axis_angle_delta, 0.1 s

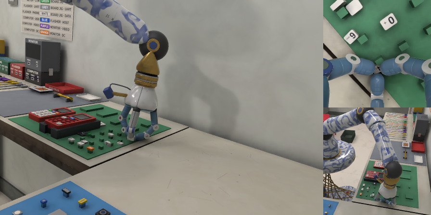R 482 -312 856, -9 6 -99, 93 35 -6, 9, tips 0 -12 132, 11 7 133, -11 7 132. Base. Camera -84 -678 1122, 86 45 -24, 49 -86 13

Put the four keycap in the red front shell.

position: -0.2 0.3 0.9; gripper: 0.0; thumb: 0.0 0.9 -0.6; index: -1.3 -0.8 -1.0; middle: 1.2 -0.7 -1.0
base: 0.0 0.0 0.0
